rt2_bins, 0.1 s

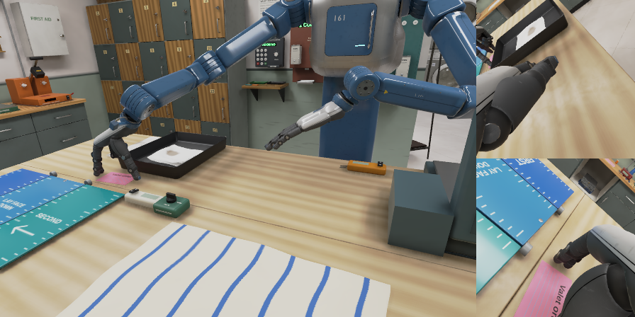R 853 -642 24, -1 -2 -100, 11 -99 1, 136, tips 21 -16 175, 33 145 178, 9 149 178, -14 57 94, -30 55 85. L 554 -40 60, 0 -1 -100, -10 100 -1, 42, tips 79 -147 105, 38 -204 137, 7 -218 145, -25 -206 138, -56 -174 120. Camera 1476 151 417, -83 -42 -37, -44 90 -4

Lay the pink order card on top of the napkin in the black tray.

0 128 128 128 128 128 128 0 128 128 128 128 128 128 128 128 128 128 128 128 128 128 128 128 128 128 128 128 128 177 128 128 128 128 128 128 128 128 128 128 128 128 128 128 128
